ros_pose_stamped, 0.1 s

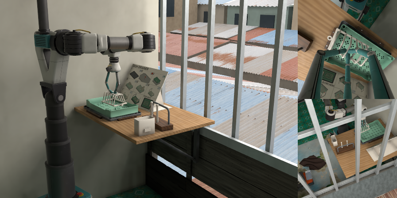R 451 45 160, 0 2 -100, 14 99 2, 1, tips 0 -9 199, 5 4 198, -4 4 199. Base. Camera -1052 -1757 751, 69 68 -26, 70 -71 0
pose: {position: {x: 0.4511, y: 0.0452, z: 0.1596}, orientation: {x: -0.070, y: -0.997, z: -0.011, w: 0.002}}
gripper: {position: 0.0008}
thumb: {thumb_x: 0.0000, thumb_y: -0.0086, thumb_z: 0.1990}
index: {index_x: 0.0046, index_y: 0.0041, index_z: 0.1984}
middle: {middle_x: -0.0037, middle_y: 0.0041, middle_z: 0.1989}
base: {forward: 0.0000, left: 0.0000, turn_left: 0.000}

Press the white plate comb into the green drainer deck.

pose: {position: {x: 0.4797, y: 0.1071, z: 0.1445}, orientation: {x: -0.078, y: -0.997, z: -0.019, w: -0.001}}
gripper: {position: 0.0147}
thumb: {thumb_x: 0.0000, thumb_y: 0.0081, thumb_z: 0.1927}
index: {index_x: -0.0128, index_y: -0.0077, index_z: 0.1899}
middle: {middle_x: 0.0143, middle_y: -0.0096, middle_z: 0.1890}
base: {forward: 0.0000, left: -0.0002, turn_left: 0.000}
